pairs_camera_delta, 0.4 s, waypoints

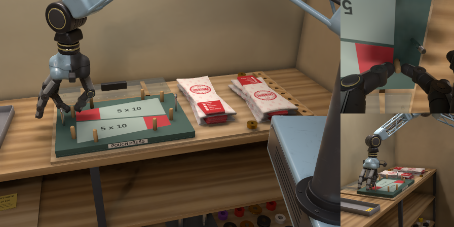R -298 -24 1099, -8 86 51, -97 6 -25, 10, tips 0 -17 175, 30 95 176, 0 16 177, -30 95 176. Camera 582, -1 -87 -49

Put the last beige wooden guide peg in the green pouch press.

position x=+0 y=-29 z=-17 rotation rx=+0.0 ry=+0.0 rz=-0.1 grip=+5 thumb thumb_x=+0 thumb_y=-3 thumb_z=-1 index index_x=+0 index_y=+1 index_z=+0 middle middle_x=+0 middle_y=+2 middle_z=-1 ring ring_x=+0 ring_y=+0 ring_z=+0
